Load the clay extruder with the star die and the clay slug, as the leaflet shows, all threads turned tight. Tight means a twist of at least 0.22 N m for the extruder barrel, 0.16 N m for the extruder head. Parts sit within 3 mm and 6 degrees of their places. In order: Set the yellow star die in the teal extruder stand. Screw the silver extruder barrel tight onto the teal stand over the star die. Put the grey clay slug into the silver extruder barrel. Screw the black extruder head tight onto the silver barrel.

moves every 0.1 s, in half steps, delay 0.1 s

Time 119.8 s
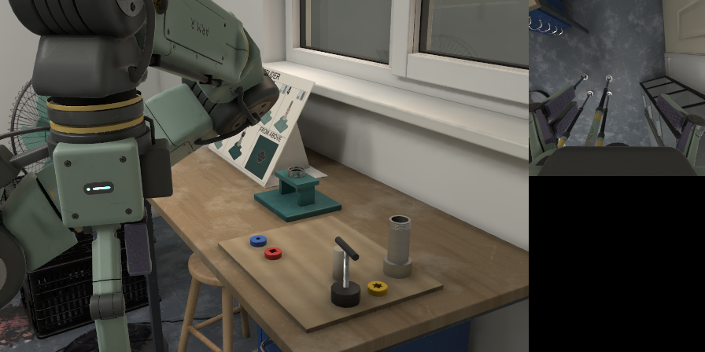C519 R469562350500600500517500402120e488533432

hold
B503502500
B510508500
B519517500
B528525500
B535530500
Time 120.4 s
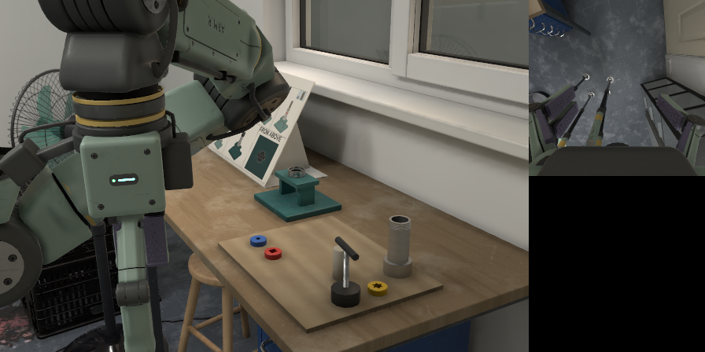C519 R474562356500600500517500402120e491533436

B540535500
B542537500
B542536500
B541535500
B535531500
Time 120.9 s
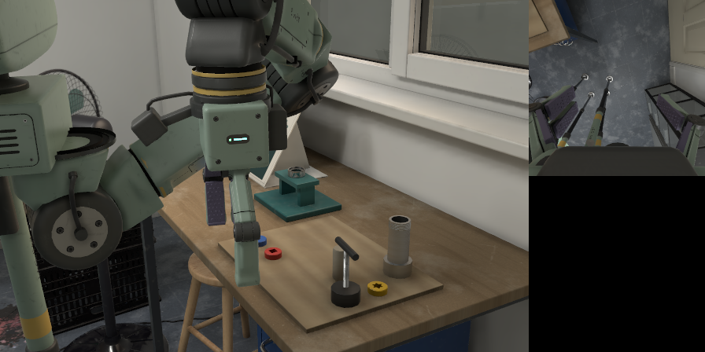C519 R493562379500600500517500402120e510533459

B529526500
B521518500
B513510500
hold
hold
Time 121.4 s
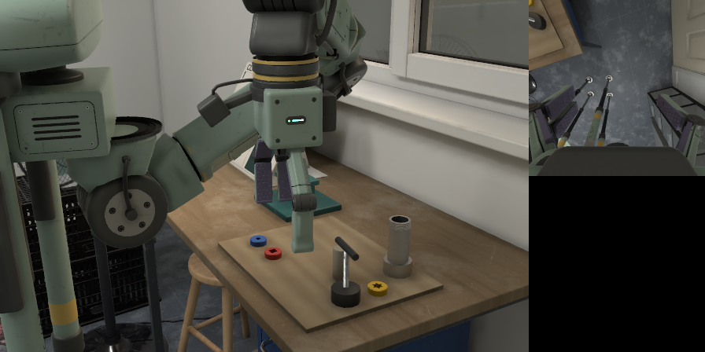C519 R504562392500600500517500402120e522533474

hold
hold
hold
hold
hold
R508504512500498500460
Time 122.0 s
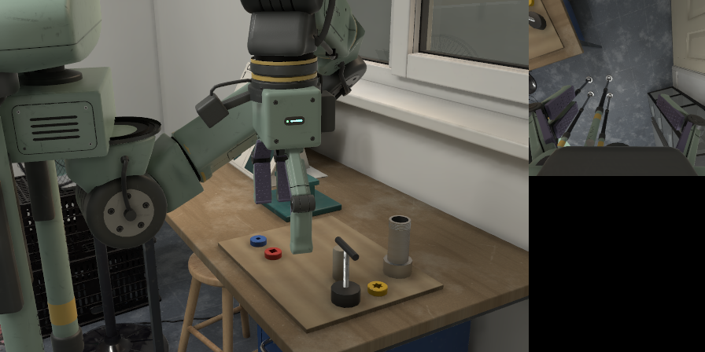C519 R503562391500600500517500402120e522533473

R520508526500496500460
R531514540500494500460
R539518552500492500460e488528557
R550524564500490500460e467514577
R556528575500488500460e457514584
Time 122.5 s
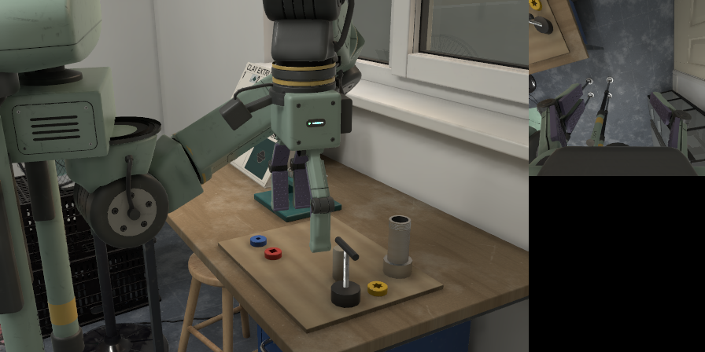C519 R509565399500600500522500402099e520538482

R558530580500488500500e446508585
R558532580500488500500e446510576
R556532580502488499500e441504570
R554534580502488499500e446510561
R550536582502488499500e454524555
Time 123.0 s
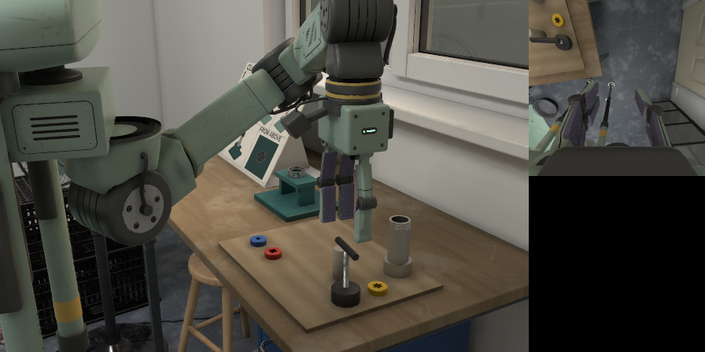C519 R525573421499600499532500405059e506541504

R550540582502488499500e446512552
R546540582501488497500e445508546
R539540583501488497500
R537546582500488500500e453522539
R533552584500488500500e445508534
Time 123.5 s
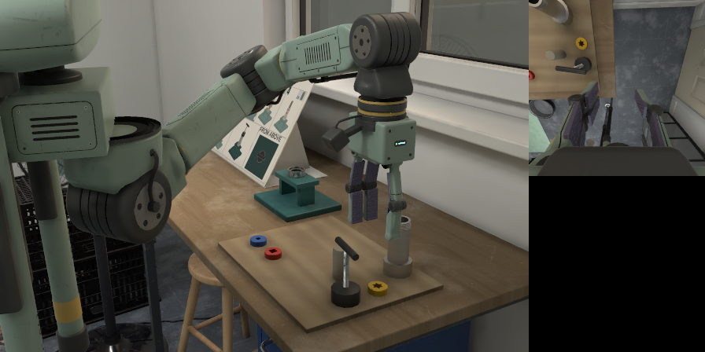C519 R538584443500600500543500410059e493547518

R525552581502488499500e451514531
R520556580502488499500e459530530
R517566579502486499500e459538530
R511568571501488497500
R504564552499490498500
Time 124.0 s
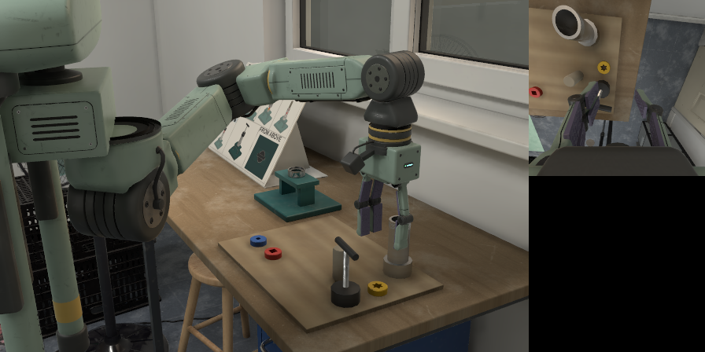C519 R545602468500600500554500416059e478556529

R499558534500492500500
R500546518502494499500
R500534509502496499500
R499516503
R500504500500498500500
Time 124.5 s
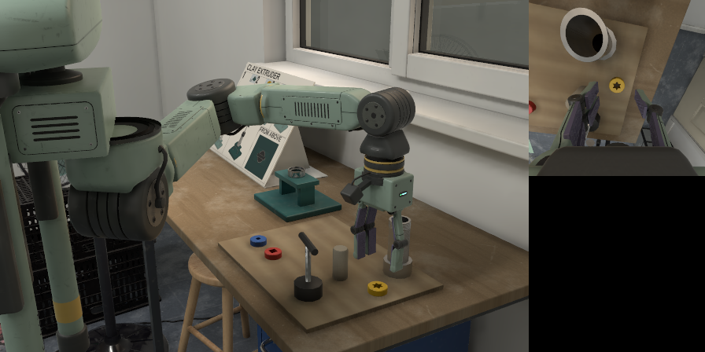C519 R545614475500600500559500419059e474562531

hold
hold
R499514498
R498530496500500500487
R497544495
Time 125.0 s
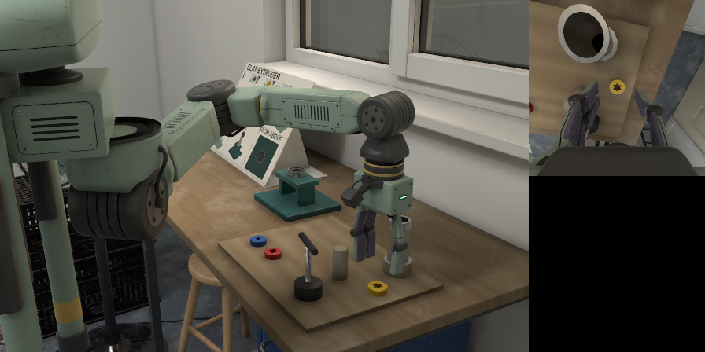C519 R545617475500600500560500420059e474563531

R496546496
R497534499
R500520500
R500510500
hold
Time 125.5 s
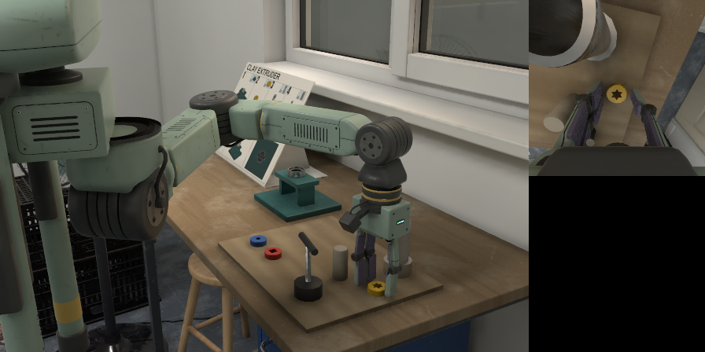C519 R545626474500600500560500420046e475567531

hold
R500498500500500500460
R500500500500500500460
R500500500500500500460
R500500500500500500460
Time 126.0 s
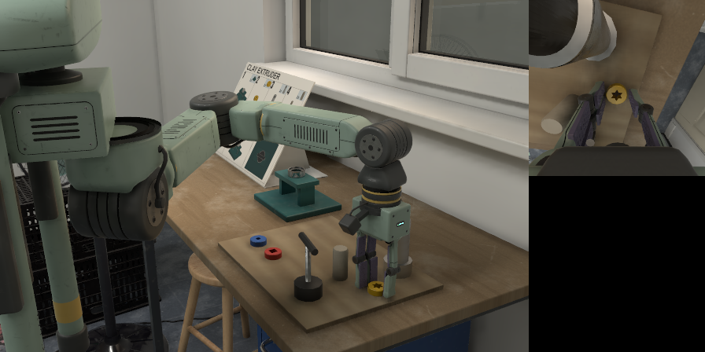C519 R545626474500600500560500420033e474567531

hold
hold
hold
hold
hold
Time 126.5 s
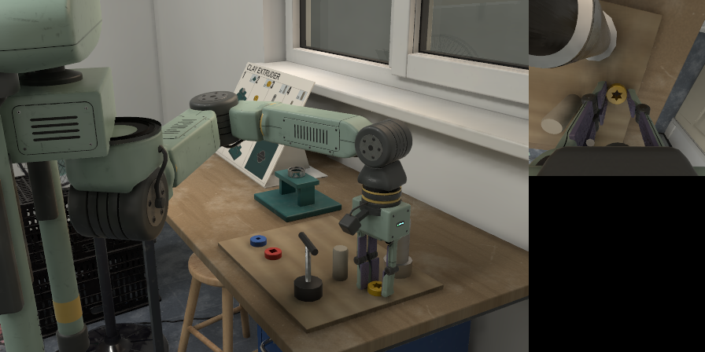C519 R545626474500600500560500420032e475567531

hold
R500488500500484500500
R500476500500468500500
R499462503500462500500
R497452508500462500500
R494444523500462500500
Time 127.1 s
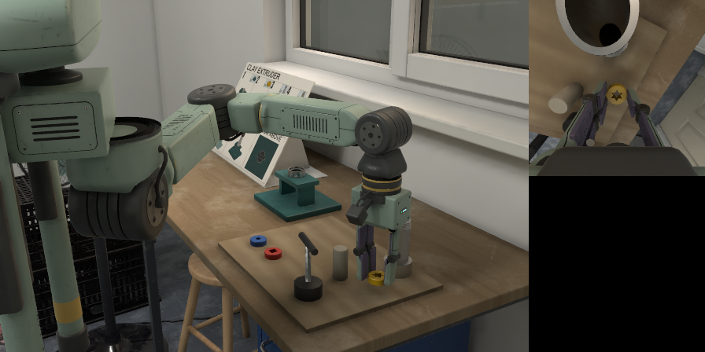C519 R545620475500600500576500435032e474564531

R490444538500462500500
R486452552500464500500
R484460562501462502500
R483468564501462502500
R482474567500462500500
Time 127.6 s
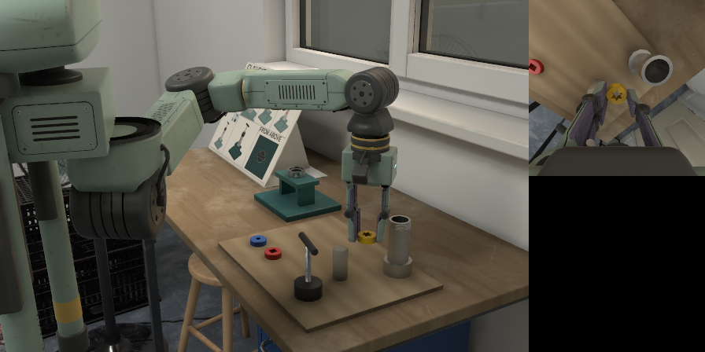C519 R541606489500600500595500470032e462555533

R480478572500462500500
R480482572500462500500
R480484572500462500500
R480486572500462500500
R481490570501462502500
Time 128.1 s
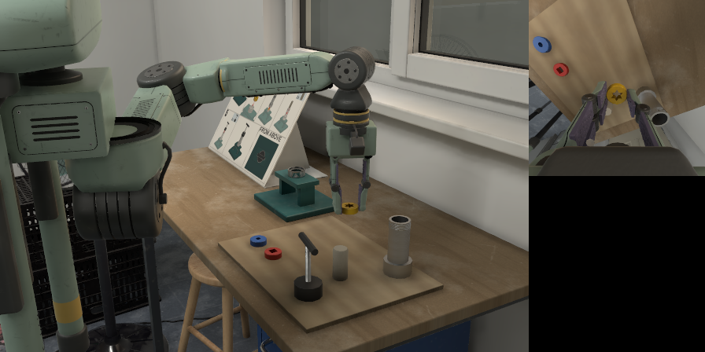C519 R535601509500600499600500506032e449553534

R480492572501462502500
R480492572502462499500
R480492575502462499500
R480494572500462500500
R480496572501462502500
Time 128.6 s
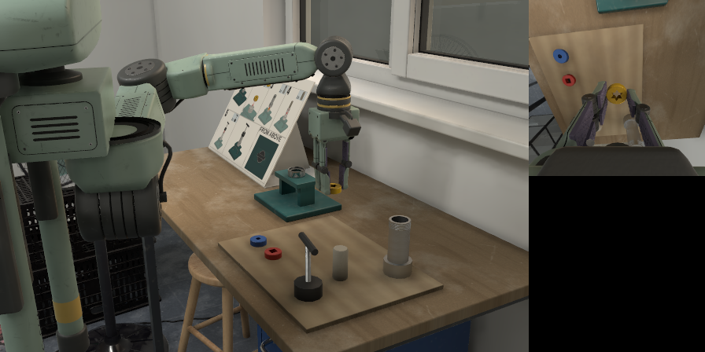C519 R530599529500600499591500542032e441552533

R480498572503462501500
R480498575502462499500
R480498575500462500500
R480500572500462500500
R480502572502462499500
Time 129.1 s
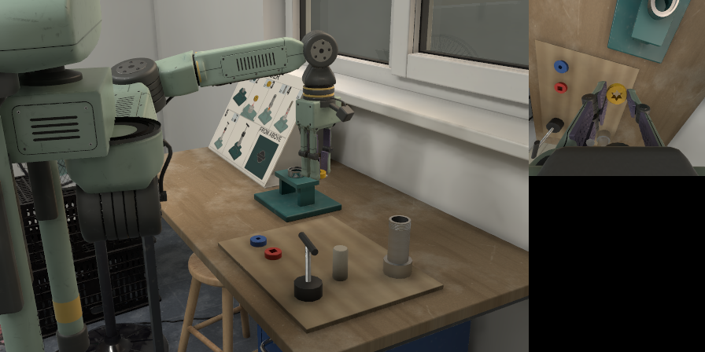C519 R525598550500600499570501572032e437551533

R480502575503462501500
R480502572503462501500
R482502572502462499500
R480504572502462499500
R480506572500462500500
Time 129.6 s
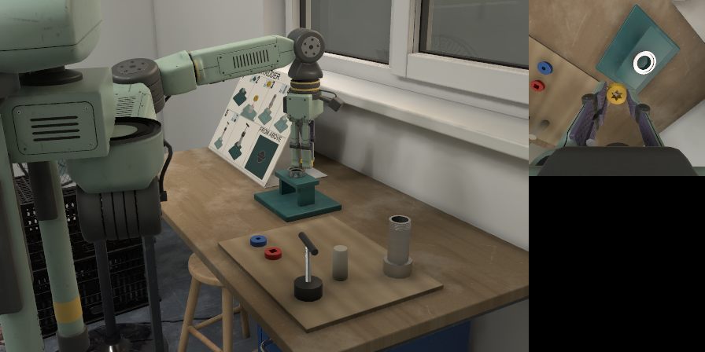C519 R520599568500600500542500591032e437551533

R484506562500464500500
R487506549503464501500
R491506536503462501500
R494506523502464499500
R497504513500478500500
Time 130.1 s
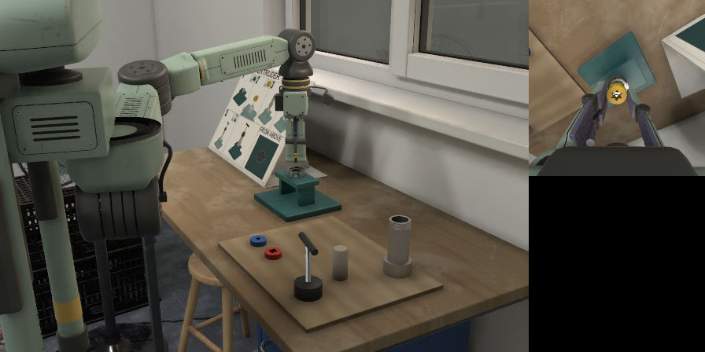C519 R516601583500600500504500600032e441552533

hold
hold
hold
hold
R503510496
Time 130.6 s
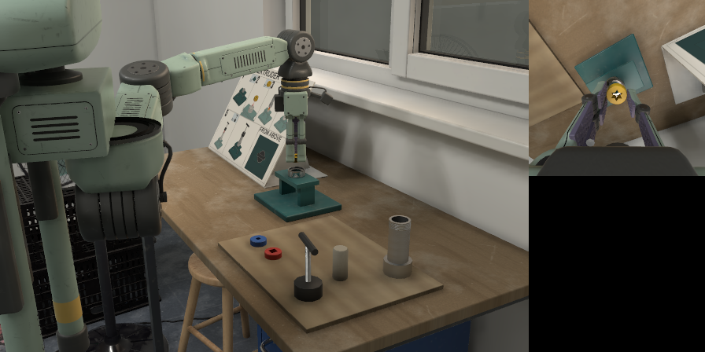C519 R516601583500600500501500600032e442552533

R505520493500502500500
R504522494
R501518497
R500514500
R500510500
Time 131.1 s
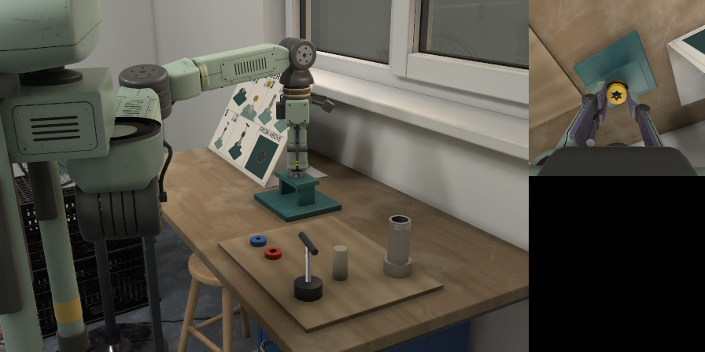C519 R516606582500600500502500600032e441555534

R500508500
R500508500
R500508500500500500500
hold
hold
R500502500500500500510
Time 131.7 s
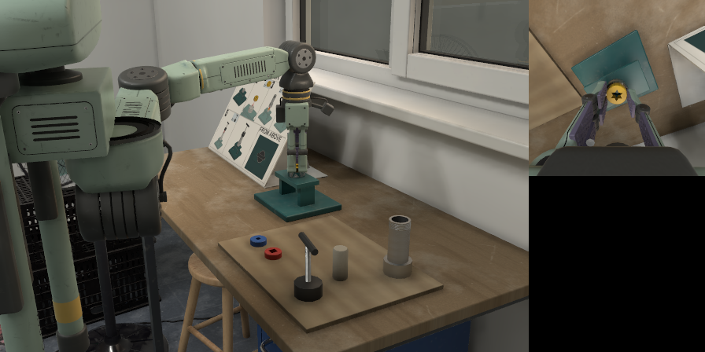C519 R516607582500600500502500600032e440555534

hold
hold
hold
hold
R500500500
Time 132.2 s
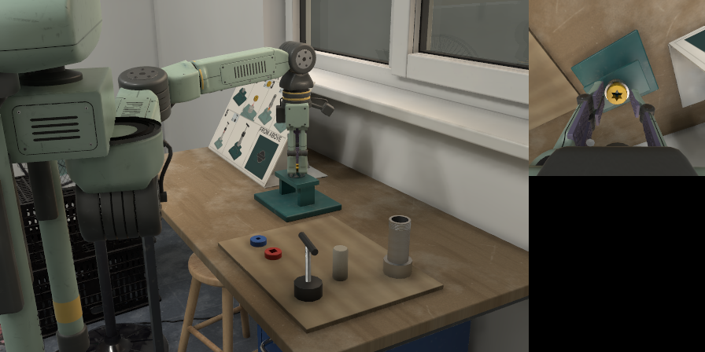C519 R516607582500600500502500600042e440555534

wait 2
R502488495500486500530
R506476486500474500500
R514468470500466500500
R521468453500464500500
R529472436500462500500
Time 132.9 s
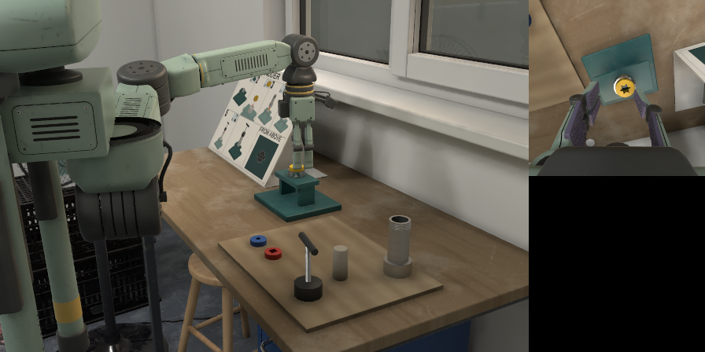C519 R519601576500600500478500598065e440551533

R534474425500462500500
R538478416500464500500
R537482414500464500500
R537488417497462499500
R540488415497462499500
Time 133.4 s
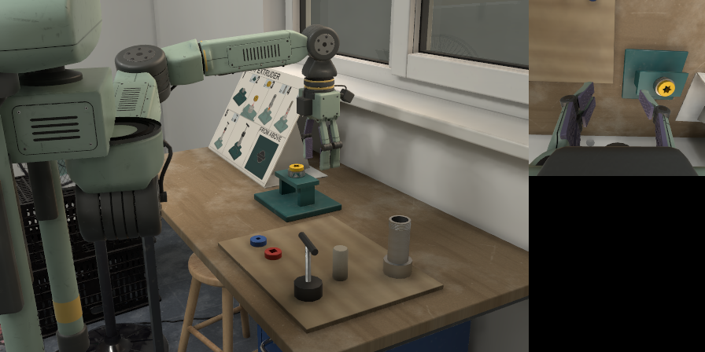C519 R528596556500600501449499586072e441545531

R540490415498462501500
R539492413498462501500e526494498
R537496417499464498500e527510504
R537498419499464498500e531500500
R538498416498462501500e538490495
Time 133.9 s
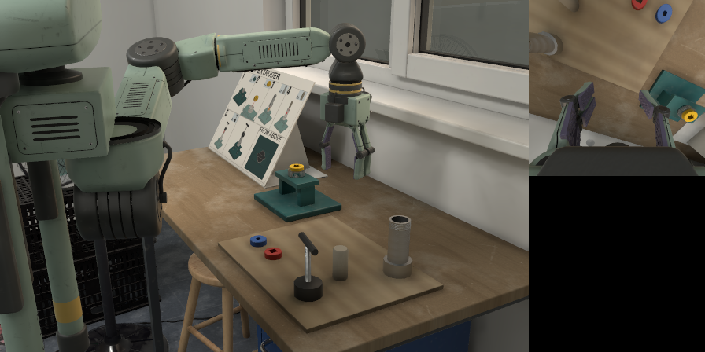C519 R539594532500600501422500562072e448542530

R537498417498462501500e545508500
R537500417500464500500e547508499
R538502416500464500500e547496492
R538504416499462498500e553508494
R536508419497462499500e553512494
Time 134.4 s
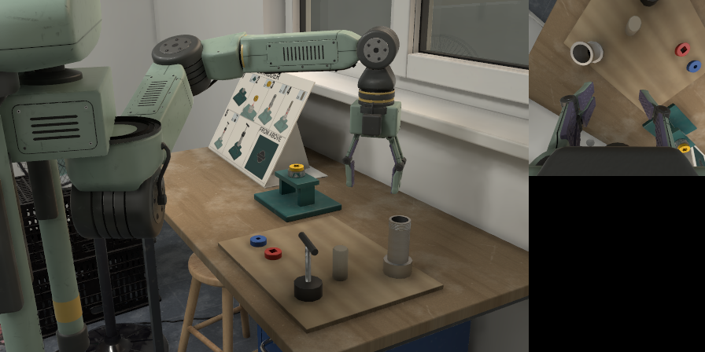C519 R550594506500600501404500527072e463542528

R532510430498462501500e548500489
R525510443500464500500e538494487
R518514460500466500500e529508495
R512516476499470498500e520524504
R505510488499484498500e509520504
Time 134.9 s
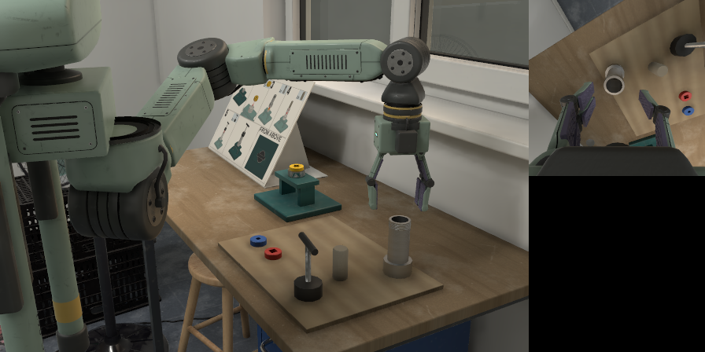C519 R556597493500600500400500497072e472542526

hold
R500498500500500500500
hold
R500504500
R500516500
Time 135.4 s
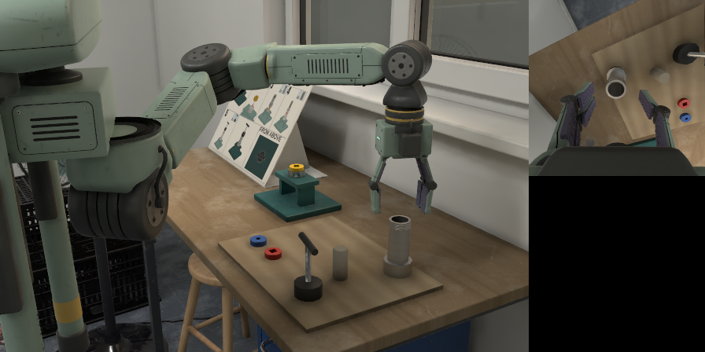C519 R557598492500600500400500492072e473545527

R502530499500500500492
R503546501
R502560499
R502572499
R502576499
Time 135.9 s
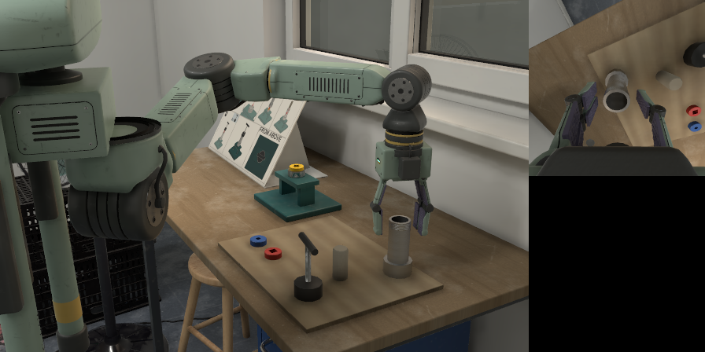C519 R557612492500600500400500492064e474551528

R500566500
R500550500
R500532500
R498520501
R500508500
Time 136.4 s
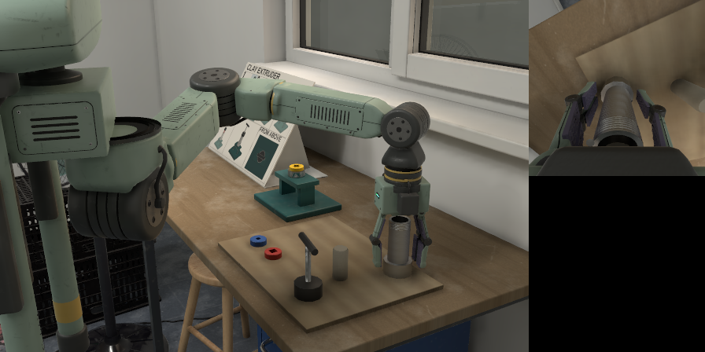C519 R557624492500600500400500492064e475556530

hold
R500500500
R500500500500500500460
R500500500500500500460
R500500500500500500460
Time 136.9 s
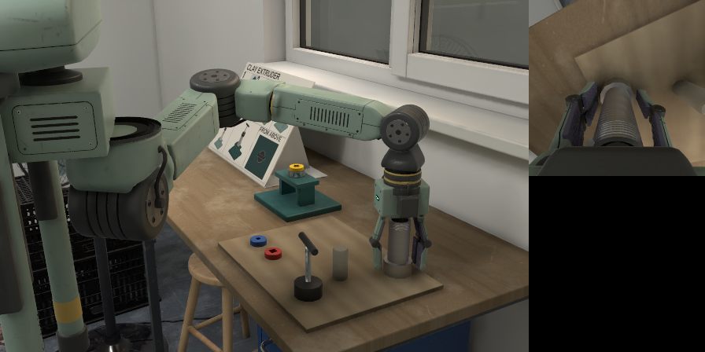C519 R557625492500600500400500492061e475557530

R500500500500500500460
R500500500500500500460
R500500500500500500490
R500500500500500500490
R500500500500500500490
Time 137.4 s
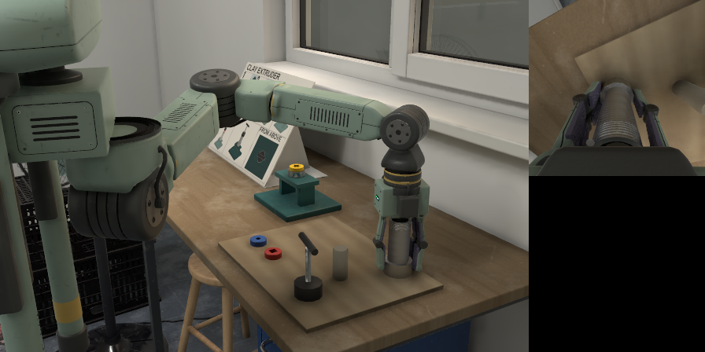C519 R557625492500600500400500492050e475557530

hold
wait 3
R496488506500488500500
R494474514500476500500
R488466529500470500500
R479462544500464500500e465484506
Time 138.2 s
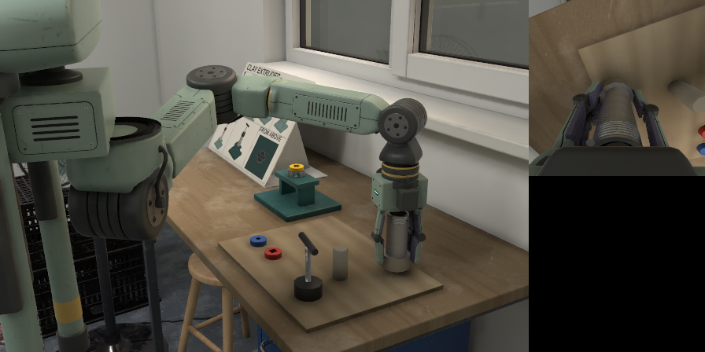C519 R556621494500600500402500481050e474555530

R471462564500462500500
R466464575498462501500
R463468581498462501500
R463472583501462502500
R463474583503462501500
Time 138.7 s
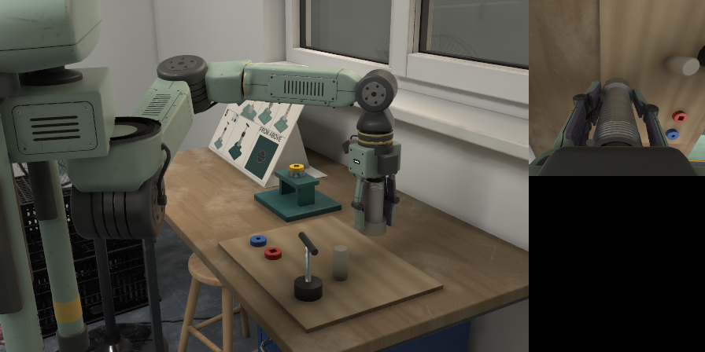C519 R547612513500600499415500447050e460550532

R463476581500462500500
R461478582500462500500
R461480587500462500500
R462482584501462502500e469498500
R462484584501462502500
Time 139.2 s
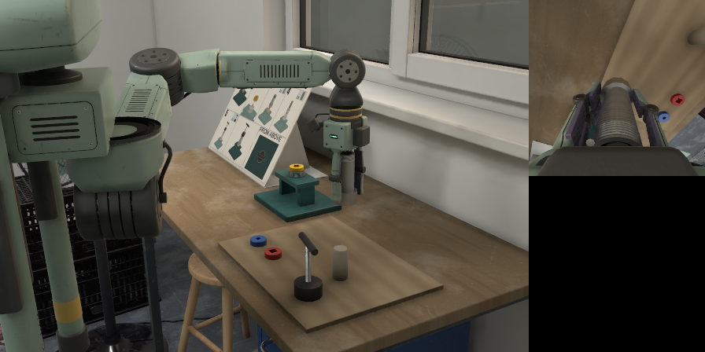C519 R537606536500600499440500420050e447547532

R463484586502462499500
R463484583502464499500
R462484584501462502500
R462488584501462502500
R461488587502462499500
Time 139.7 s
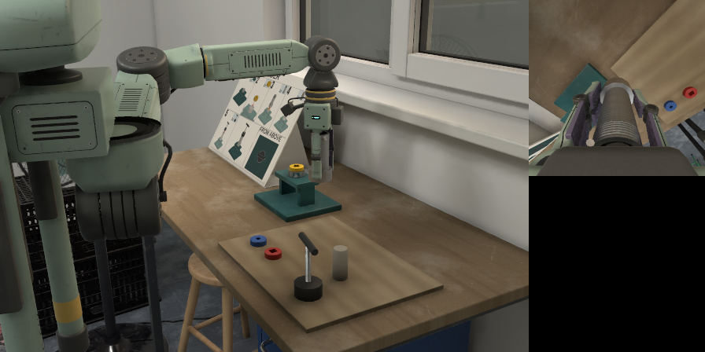C519 R525601562500600499476499403050e441546531

R463488581502464499500
R467492572501462502500
R475496557501464502500
R481498543502468499500
R488500529502474499500
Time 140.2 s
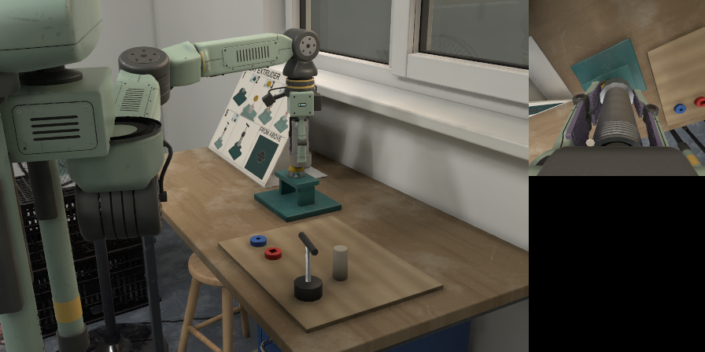C519 R518600579500600499508499400050e442546531

R494500514503486501500
hold
R500498500500500500500
hold
hold
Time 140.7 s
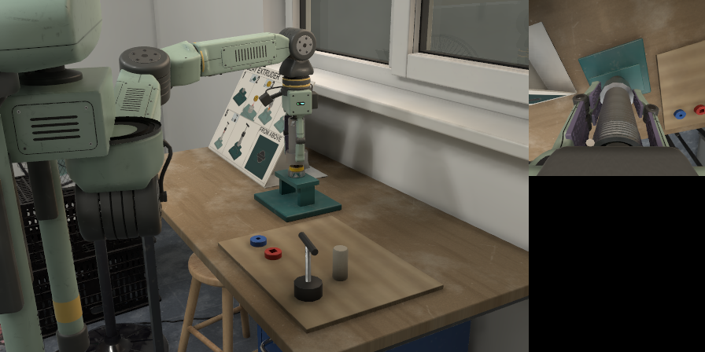C519 R516600582500600500517500401050e442546531

R498510496505496497500
R497518495509492496500
R497516495508492494500
R498512496506492495500
R499510498
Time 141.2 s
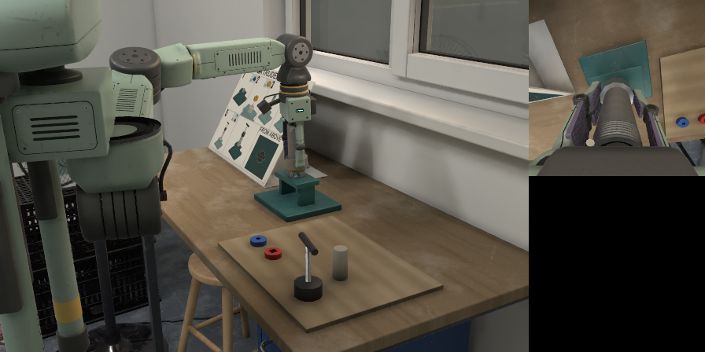C519 R516603581503600506523505403050e436546531

R500508500
hold
R501502502
R502502504
R503502505
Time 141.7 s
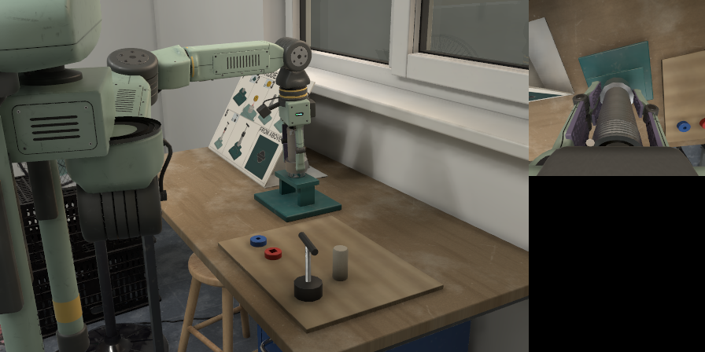C519 R516604582504600506524505403050e436547531

R502504504
R503504501498500501500
R503504501496500502500
R500504500493500504500
R500506500493500504500
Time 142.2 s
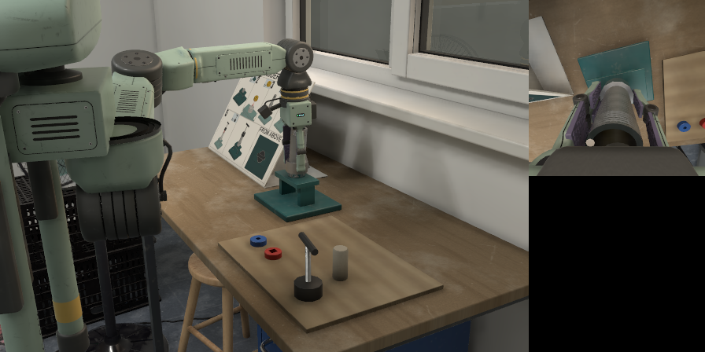C519 R516606582502600503523503403049e439548532

R500510500493500504500
hold
hold
hold
hold
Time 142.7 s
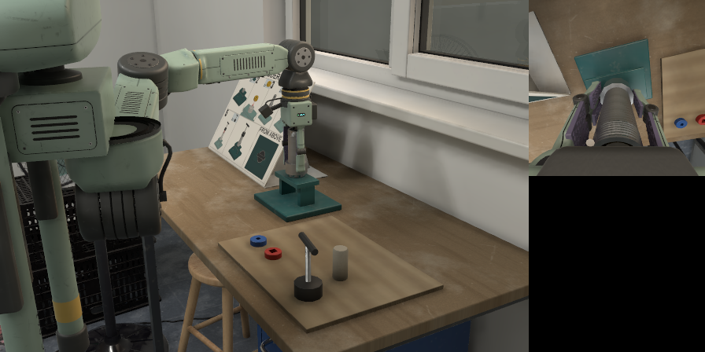C519 R516606582501600500523500403050e441548532

R502506499501544502500
R502506499501590502500
R502506499500606500500
R502506499500608500500
R502506499500606500500
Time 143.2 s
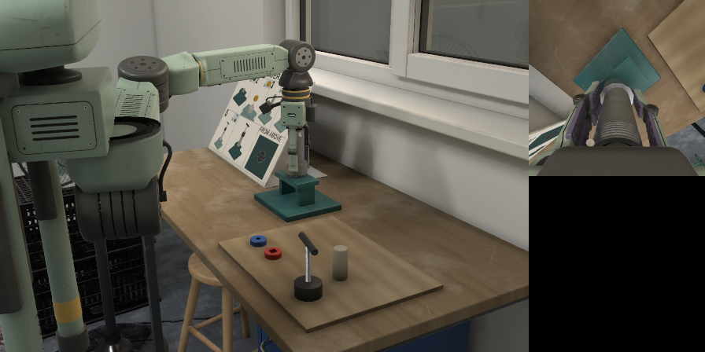C519 R516606582500600500453500412050e441551533

R502506499500606500500
R503506501500606500500
R503506501500608500500
R503506501500608500500
R503504501500608500500
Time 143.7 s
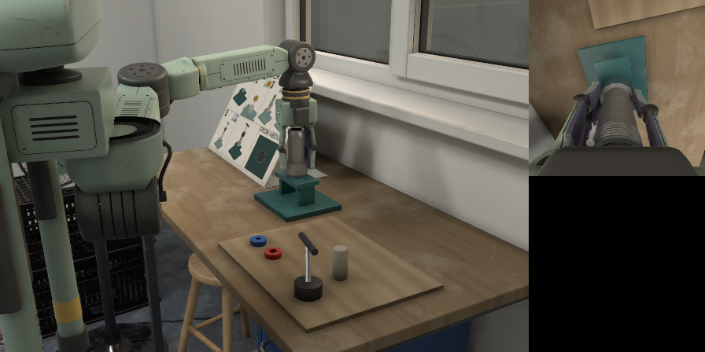C519 R516606582500600500402500482050e440553534

R503504501500608500500
R503504501500606500500
R503504501500606500500
R503504501500608500500
R503504501500606500500
